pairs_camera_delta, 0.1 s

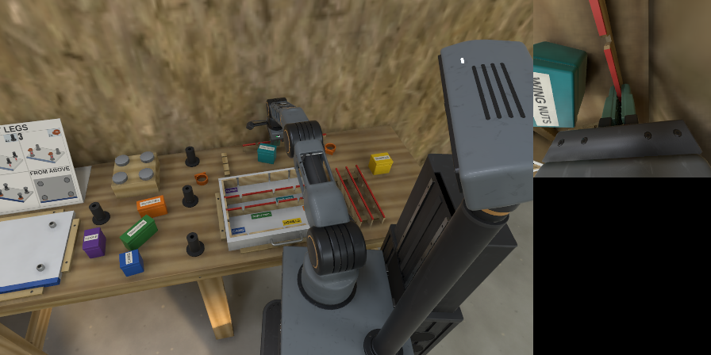R 34 -145 1409, -2 58 81, -20 -80 57, 4. Base. Camera 957, -1 -69 -73

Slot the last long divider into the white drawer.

position x=+0 y=-5 z=-7 grip=-4 | base forward=+0 left=+0 turn_left=+0.0
